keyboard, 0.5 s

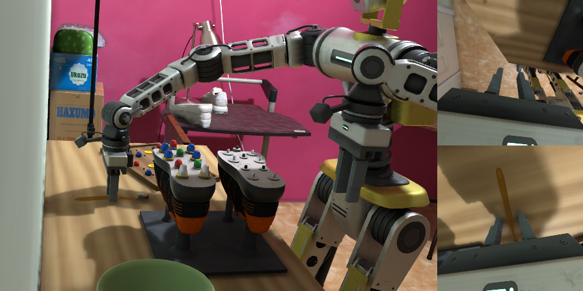R -208 550 1316, 0 100 1, -30 -1 95, 34. L 249 303 849, 0 100 0, -26 0 97, 30. Base. Camera 1350, 3 28 96, 99 -12 0

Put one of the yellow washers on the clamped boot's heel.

R> d37 r100 w4 e7 j7
